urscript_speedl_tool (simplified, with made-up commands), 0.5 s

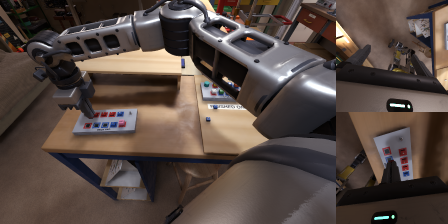R -254 353 308, 1 100 0, -3 0 100, 2. L -422 117 -64, 0 100 0, 62 0 78, 110. Base. Head -34 49. Camera 432, 0 75 66, 100 0 0

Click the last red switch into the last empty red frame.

right: speedl(in_tool([0.038, -0.009, 0.018, 0.01, -0.01, -0.02]), a=5)
right: rq_move(255)
left: speedl(in_tool([0.000, 0.000, 0.000, 0.00, 0.00, 0.00]), a=5)
left: rq_move(0)
set_base([0.000, 0.000, 0.000])
set_head([0.00, 0.00])
